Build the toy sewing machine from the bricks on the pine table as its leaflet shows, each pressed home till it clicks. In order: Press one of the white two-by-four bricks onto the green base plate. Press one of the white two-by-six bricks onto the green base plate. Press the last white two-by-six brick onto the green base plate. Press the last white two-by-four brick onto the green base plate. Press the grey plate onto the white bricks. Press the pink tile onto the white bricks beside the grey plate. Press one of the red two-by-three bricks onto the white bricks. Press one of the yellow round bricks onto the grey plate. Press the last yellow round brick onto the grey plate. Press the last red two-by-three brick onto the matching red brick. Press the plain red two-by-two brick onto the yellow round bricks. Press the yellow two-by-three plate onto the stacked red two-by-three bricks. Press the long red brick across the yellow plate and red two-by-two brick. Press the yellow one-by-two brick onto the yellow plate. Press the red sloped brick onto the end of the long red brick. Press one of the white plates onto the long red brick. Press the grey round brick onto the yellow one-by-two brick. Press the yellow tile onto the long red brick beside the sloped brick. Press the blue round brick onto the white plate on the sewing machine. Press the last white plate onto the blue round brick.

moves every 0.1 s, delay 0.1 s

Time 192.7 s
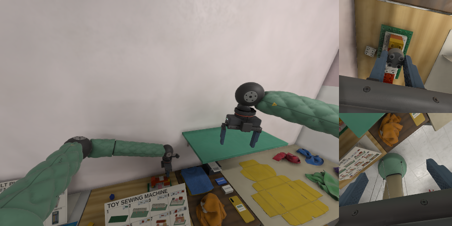C521 R571577353500600500599500484110e674554289 L494688411500600500521500402029e386589359

hold
L500504499
L500509499500499500500e510506503
L499511499
L499510500
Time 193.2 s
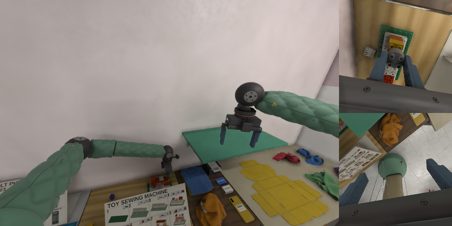C521 R571577353500600500599500484110e674554289 L494691410500600500522500402029e387590359

L499508499
L499504499
L499503500
L499505500
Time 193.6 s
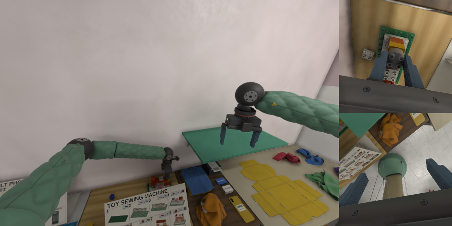C521 R571577353500600500599500484110e674554289 L494694410500600500522500402029e387591359

L499508500
L499510500
L499508499
hold
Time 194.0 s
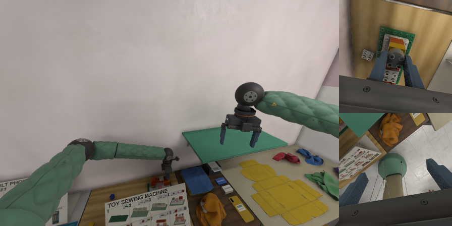C521 R571577353500600500599500484110e674555290 L494695412500600500522500402030e388593360

hold
hold
L499504499
L499500499
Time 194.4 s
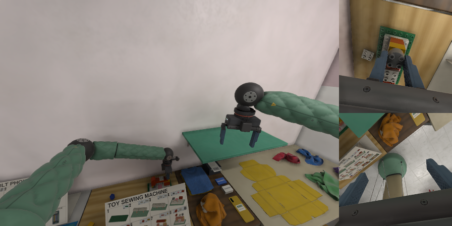C521 R571577353500600500599500484110e674555290 L494695412500600500522500402029e388593360

L499499499
L499499499500500500510
L499499498500500500507
hold
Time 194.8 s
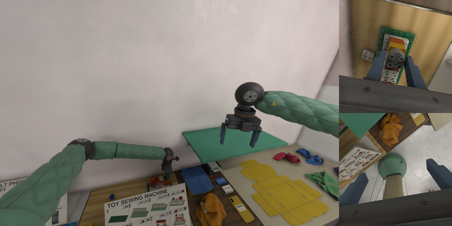C521 R571577353500600500599500484110e674554289 L494695411500600500522500402040e388592359

hold
L499496499
L499490499
L497483498
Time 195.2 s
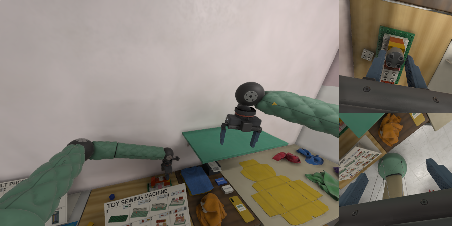C521 R571577353500600500599500484110e674554289 L494694411500600500522500402036e387592359

L486480493500502500500e490489498
L474482486500504500511
L460490477500505500500
L450498472500506500500
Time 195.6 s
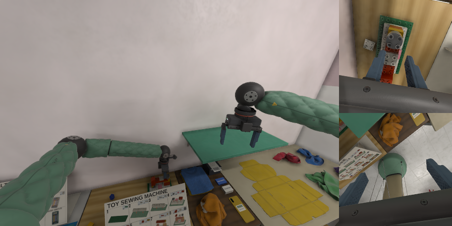C521 R571577352500600500599500484110e674554288 L486687406500600500518500402040e380587357

L445502470500506500500e457497475
L446503470500506500500e459495474
L447502470500506500500e460495472
L448502471499506500500e461495470
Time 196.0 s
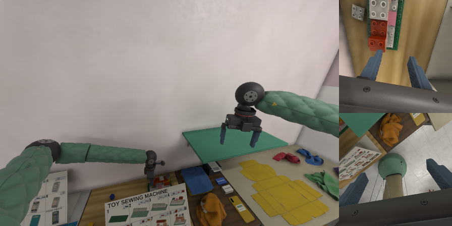C521 R571577353500600500599500484110e675554289 L464688394500600501509501400047e361584345

L448502471499506500500e463496468
L448502470500506500500e464494466
L448503470500507500500
L447502470500507501500
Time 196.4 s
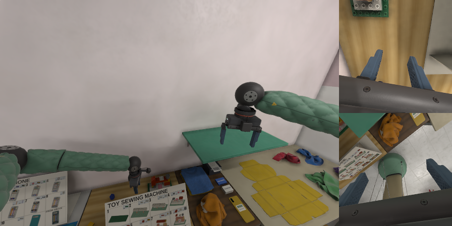C521 R571577353500600500599500484110e675554289 L441690381500600500500500400047e342581329

L448502470500506501500
L448502470499506500500
L449502470499506500500
L448502470500506501500
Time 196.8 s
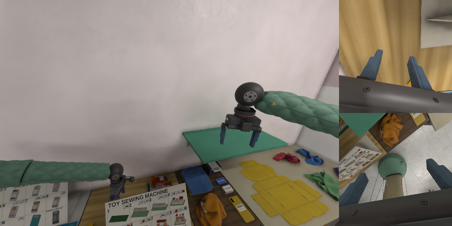C521 R571577353500600500599500484110e675555289 L419691369500600500490500401047e326578309

L447502469500506500500
L449502471500506500500
L447502470500507501500
L450504471500507500500
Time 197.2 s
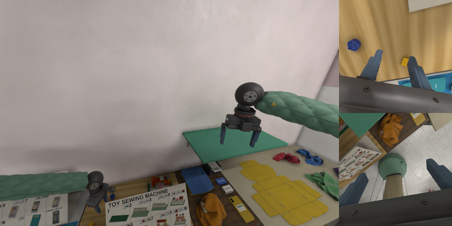C521 R571577353500600500599500484110e676555290 L396693356500600500480500402047e315574287

L461511477500505500500
L475520484500503500500
L487527492
L496530497
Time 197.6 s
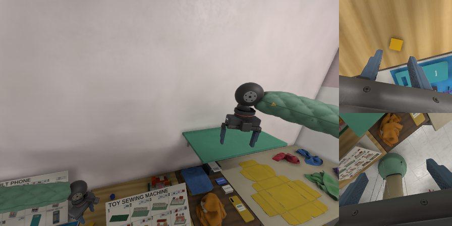C521 R572577354500600500599500484110e676555290 L381700348501600500474500403047e310571273

L500525499
L500519499e506506519
L501509498
hold
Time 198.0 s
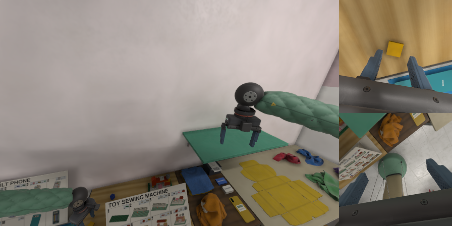C521 R572577354500600500599500484110e676555289 L380710347500600500474500403047e312573278

hold
L500498499
hold
hold
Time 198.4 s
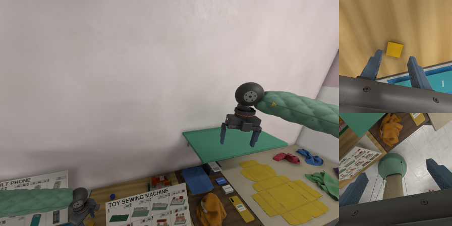C521 R572577354500600500599500484110e676555290 L380710347500600500474500403047e312574279

L502499500
L503498500
L502498500
hold
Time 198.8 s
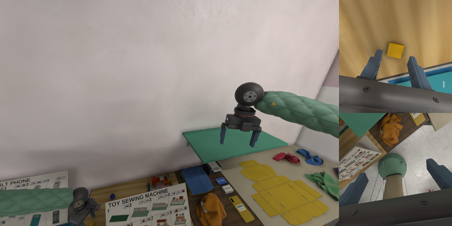C521 R572577354500600500599500484110e676555290 L381710348500600500474500403047e312574279

hold
hold
L501502499
L501507499
L500513499
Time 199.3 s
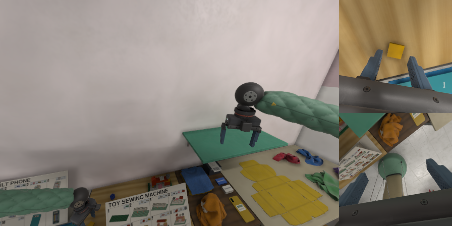C521 R572577354500600500599500484110e676555290 L381712348500600500474500403047e312574280

L500516499
L501514498
L501509499
L501504498
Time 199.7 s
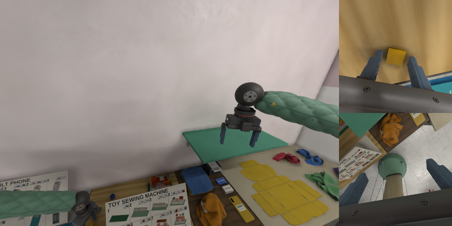C521 R572577354500600500599500484110e676555290 L381718348500600500474500403047e314576283

L500500498
hold
L500498499500500501470
L501498499
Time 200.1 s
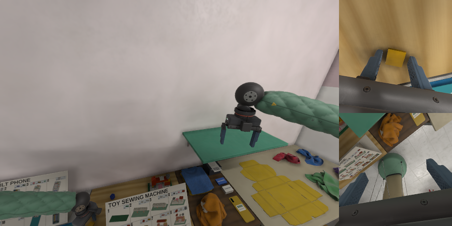C521 R572577354500600500599500484110e676555290 L381719348500600500474500403047e314577284

hold
hold
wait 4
L500498498
hold
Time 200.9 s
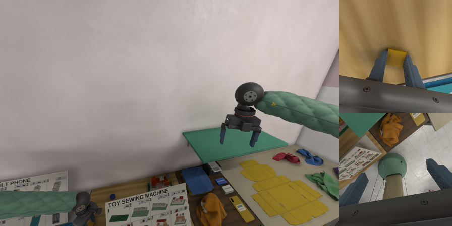C521 R572577354500600500599500484110e676555290 L381719348500600500474500403030e314577284

hold
hold
L508496503500499500500
L517492508500498500500
L529487517500496500500
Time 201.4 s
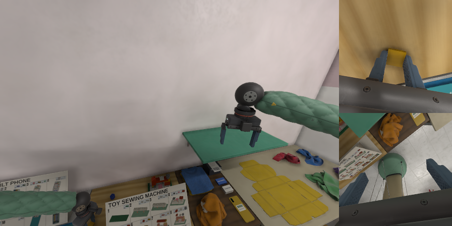C521 R572577354500600500599500484110e676555290 L382719348500600500475500403030e314577285

L540483524500494500500
L548481528500494500500e519507540
L550479530501493500500e523506544
L550479530501493500500
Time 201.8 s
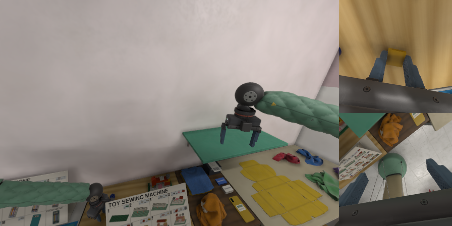C521 R572577354500600500599500484110e676555290 L397713358500600500482500402030e319579296

L549479529500493500500
L549480528500493500500
L550479530500493500500
L549480529500493500500e533504543
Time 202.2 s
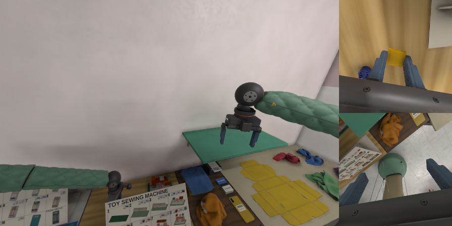C521 R571577353500600500599500484110e675555289 L419704371500600500493500400030e329582312

L550479530501493500500e535502543
L550479529501494500500e538503542
L551479529500494499500e539504540
L549480529500493500500e540503538
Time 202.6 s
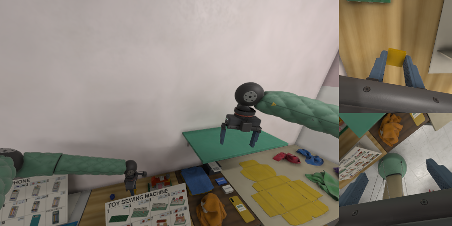C521 R571577353500600500599500484110e675554289 L440696385500600500503500400030e342582329

L549480529500493500500e542502537
L549480529501493500500
L548482528501493500500
L540490523500494500500
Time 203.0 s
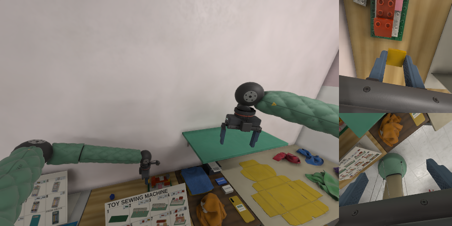C521 R571577353500600500599500484110e675554289 L461688398500600500513500401030e357582343

L530499518500496500500
L518507511501497499500
L508511504
L502508500500500500500
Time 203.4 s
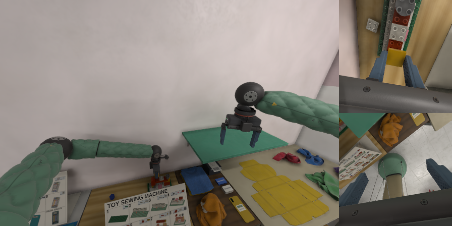C521 R571577353500600500599500484110e674554289 L474687406500600500520500402030e369585351

Le509501505
hold
hold
L500503500
